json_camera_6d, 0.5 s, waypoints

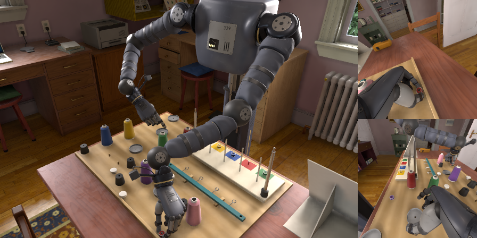R -83 11 1268, 52 59 61, 38 48 -79, 48, tips 15 3 124, 15 90 125, 7 43 74, -10 40 66, -21 39 60. L -50 341 823, -25 92 29, -68 -38 63, 4, tips 15 -33 124, 16 -61 125, 6 -44 72, -10 -40 64, -21 -39 58. Base. Camera 746, -1 -85 -52
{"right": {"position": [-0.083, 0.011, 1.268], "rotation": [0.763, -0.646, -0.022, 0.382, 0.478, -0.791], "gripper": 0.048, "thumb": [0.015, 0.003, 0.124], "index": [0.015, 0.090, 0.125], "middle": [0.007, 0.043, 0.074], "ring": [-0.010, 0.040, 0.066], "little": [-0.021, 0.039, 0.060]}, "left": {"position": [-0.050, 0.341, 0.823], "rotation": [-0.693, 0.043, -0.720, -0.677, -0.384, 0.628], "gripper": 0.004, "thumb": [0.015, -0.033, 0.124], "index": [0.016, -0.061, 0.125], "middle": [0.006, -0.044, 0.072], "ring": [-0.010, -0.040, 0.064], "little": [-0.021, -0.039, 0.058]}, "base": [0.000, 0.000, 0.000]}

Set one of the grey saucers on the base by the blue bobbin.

{"right": {"position": [-0.061, -0.008, 1.317], "rotation": [0.711, -0.700, 0.067, 0.508, 0.445, -0.738], "gripper": 0.048, "thumb": [0.015, 0.003, 0.124], "index": [0.015, 0.090, 0.125], "middle": [0.007, 0.043, 0.074], "ring": [-0.010, 0.041, 0.066], "little": [-0.021, 0.039, 0.060]}, "left": {"position": [-0.050, 0.287, 0.789], "rotation": [-0.732, 0.018, -0.681, -0.630, -0.399, 0.666], "gripper": 0.000, "thumb": [0.016, -0.040, 0.123], "index": [0.017, -0.057, 0.124], "middle": [0.006, -0.044, 0.066], "ring": [-0.010, -0.040, 0.060], "little": [-0.021, -0.040, 0.054]}, "base": [0.000, 0.000, 0.000]}
